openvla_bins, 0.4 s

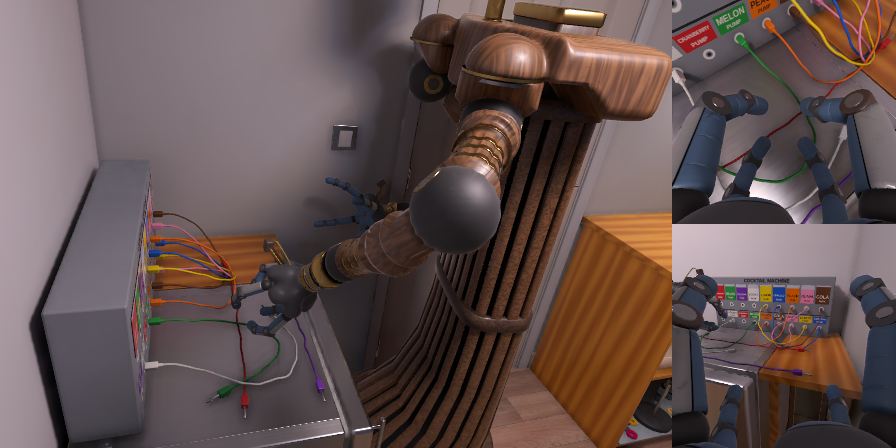R 2 -33 1509, -82 1 -57, -54 31 78, 195, tips 0 -110 179, 109 0 179, 0 109 179, -109 0 179. L -194 193 1122, -75 41 51, -13 -85 50, 61, tips 0 41 179, 40 0 179, 0 -40 178, -41 0 179. Base. Camera 810, 10 -89 -45

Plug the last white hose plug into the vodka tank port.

128 128 128 128 128 128 255 128 128 128 128 128 128 128 128 128 128 128 128 162 110 183 122 176 149 80 128 128 128 128 128 128 128 128 128 128 128 128 128 128 128
